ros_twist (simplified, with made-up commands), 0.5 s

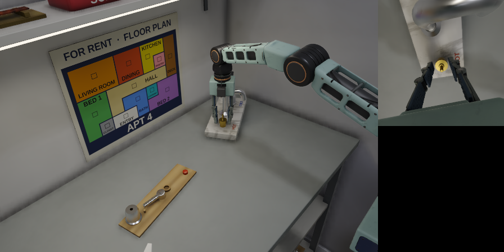R 709 -85 69, -1 -1 -100, -83 -55 1, 43. Base. Camera 47 714 757, 61 -55 -57, -70 -71 -6

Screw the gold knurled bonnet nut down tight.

twist: {linear: {x: 0.000, y: 0.005, z: 0.000}, angular: {x: 0.02, y: 0.01, z: 1.99}}
gripper: {position: 0.043}
cmd_vel: {linear: {x: 0.000, y: 0.000}, angular: {z: 0.000}}
